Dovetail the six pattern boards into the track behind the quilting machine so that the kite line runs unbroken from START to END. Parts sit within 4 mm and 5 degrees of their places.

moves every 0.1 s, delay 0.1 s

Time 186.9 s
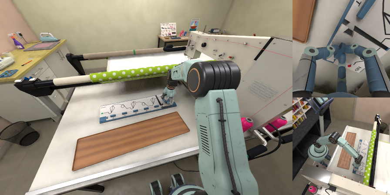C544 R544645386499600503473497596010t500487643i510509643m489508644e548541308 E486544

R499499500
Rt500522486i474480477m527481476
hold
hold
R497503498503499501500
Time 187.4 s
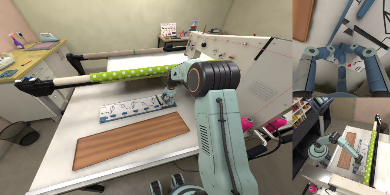C544 R544645386500600503473497596010t500487643i510509643m489508644e548541308 E486544

R494506496505498501500
R495506497
R497506500
R498505502t500521487i473482477m528482476
R498502502
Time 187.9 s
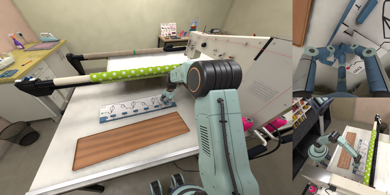C544 R542648385499600507472493596010t500487643i510509643m489508644e547540308 E486544

R499501501502500500500
R500502500
R502502500502500501500
R503503501501500502500
R502504500502500502500
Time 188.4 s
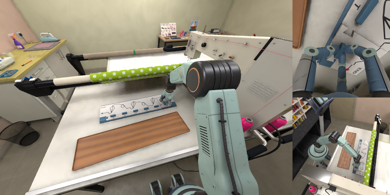C544 R542649386498599510472490595010t500487643i509509643m490509644e547540308 E486544

R500505499504500502500
R500503499
R500501500
hold
Ri475481477m526481477
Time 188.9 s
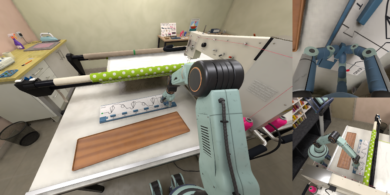C544 R543651386496599513472486595009t500488643i509509643m491509644e548539307 E486544

Rt500516491i480485484m520485484
Rt500506498i493494496m508494496
R500500500t500499500i501500500m499500500
R500499500t500497500i502501500m498501500
Rt500495499i503502499m497502499
R500499501t500480502i518508501m482509501
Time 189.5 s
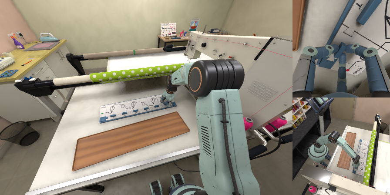C544 R543650386496599513472486595016t500484643i512511644m488510644e548539307 E486544

R500497500t500464502i533516501m469515501
R500495500t500463503i535517502m465517502
R500494500t500470501i524512501
R500489500t500488500
R500484499t500497500
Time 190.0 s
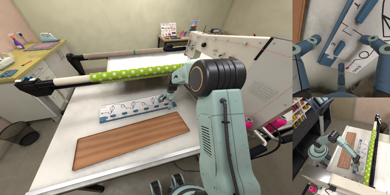C544 R543647386496599513472486595098t500441646i548528646m451528647e548538305 E486544

R497477497501502501500i502501500
R492473494502505501500
R479476488503512503500
R465482483504520505500
R455488480505525507500
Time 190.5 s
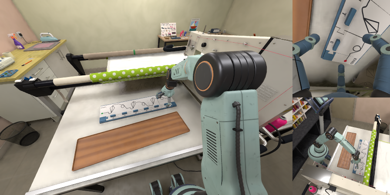C544 R534635381494598519490481598100t500442646i550529646m450529646e545529296 E486544

R450492479506528508500
R449496479506528510500
R448498479506528511500
R451500480505527511500
R454501481505525511500
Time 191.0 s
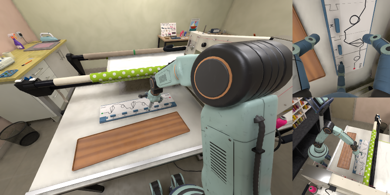C544 R506633370490594534544474586100t500442646i550529646m450529646e538523284 E486544

R460503484504522511500
R466506487503518510500
R476512493502513507500
R486515498501507504500
R494511500
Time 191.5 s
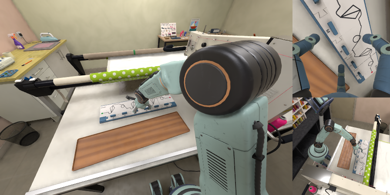C544 R490637365488590542570478568100t500442646i550529646m450529646e532523283 E486544

R499504500500501501500
hold
hold
R500510500
R499520500
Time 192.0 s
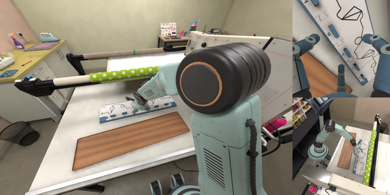C544 R490640365487590542570478568100t500442646i550529646m450529646e531524285 E486544

R499524500
R499524499
R500521499
R500517500
R500509500
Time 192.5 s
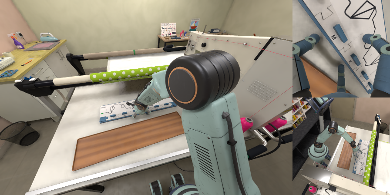C544 R489651365487590542570479568100t500442646i550529646m450530646e528529290 E486544

hold
Rt500499501
Rt500498501m498497501
R501505502
R500502507t500497501m497496501
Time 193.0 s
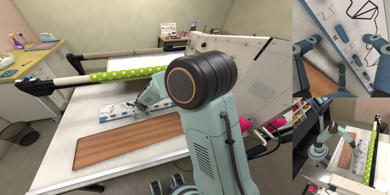C544 R489651364487590541571479568099t500444646i550529646m451532646e528529291 E486544

R498500513501500499500m497495501
R494500521504501500500
R493500524505503501500t500499500
R491501529506504502500t500502500
R490501533507504502500t500504500m502500501
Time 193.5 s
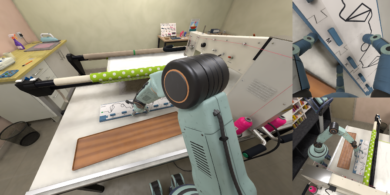C544 R486650373488588546572476565104t500437647i550529646m446525646e525532294 E486544

R493502527506502502500t500505500
R497502520505501502500t500506500m504500502
R498503515503501502500
R499503511t500507500m506501502
Rt500507501m507502502
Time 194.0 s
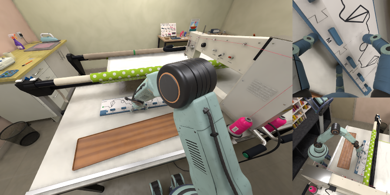C544 R485650379490586549574474562104t500439646i550529646m445525646e524535296 E486544

Rt500507501m507502502
Rt500508501m508503502
Rm508503501
Rm509504501
Rm509504501
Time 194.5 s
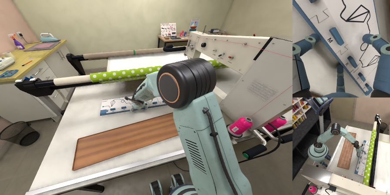C544 R485650379489586550575474561101t500442647i550529646m447528647e524535296 E486544

Rt500506500m510504501
hold
R500499505m510503501
R501493502
R501485500t500502500
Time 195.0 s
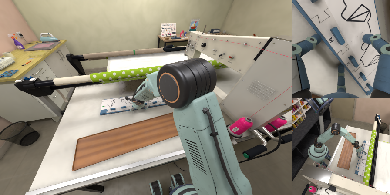C544 R485649379489586550575474561098t500446647i550529646m449529647e525534295 E486544

R501476499m509502500
R503475497t500496500m501499500
R508480492m495498499
R513482486t500496500m493498499
R517481482
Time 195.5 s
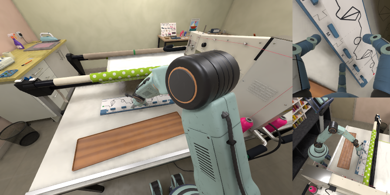C544 R488638375488585551575474561098t500443647i550529646m453530647e530527288 E486544

R519479481
R519480481
R517482482
R514485485
R510490489
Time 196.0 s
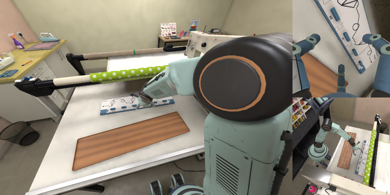C544 R498627365488585551575474561100t500442647i550529646m450529646e538518276 E486544

R504495495
hold
hold
hold
hold
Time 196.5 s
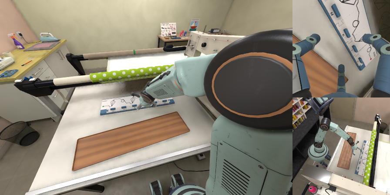C544 R499626364488585551575474561100t500442647i550529646m450529646e539517274 E486544

hold
hold
hold
hold
hold
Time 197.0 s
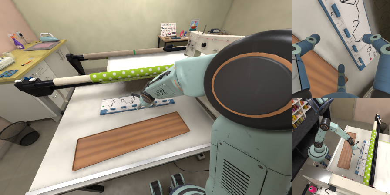C544 R499626364488585551575474561100t500442647i550529646m450529646e539517274 E486544

hold
hold
hold
hold
hold
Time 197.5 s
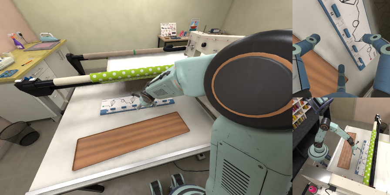C544 R499626364488585551575474561100t500442647i550529646m450529646e539517274 E486544

done
